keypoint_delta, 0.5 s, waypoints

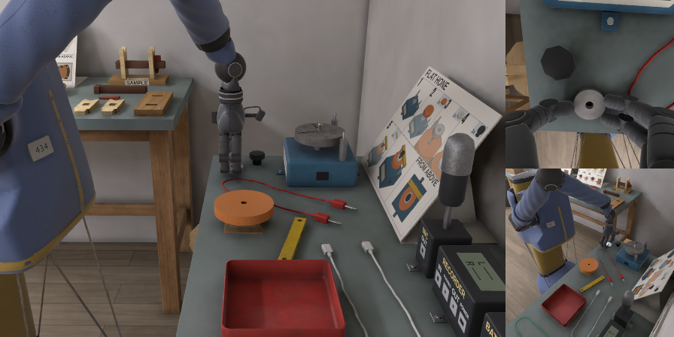R -52 530 1255, 0 100 0, -2 0 -100, 41, tips 0 -34 158, 15 30 160, -15 28 160. Base. Camera 538, 0 39 92, 100 0 0

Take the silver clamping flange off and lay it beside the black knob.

R501505500498500504498500495t500498499i500501500m500501500 B500500500
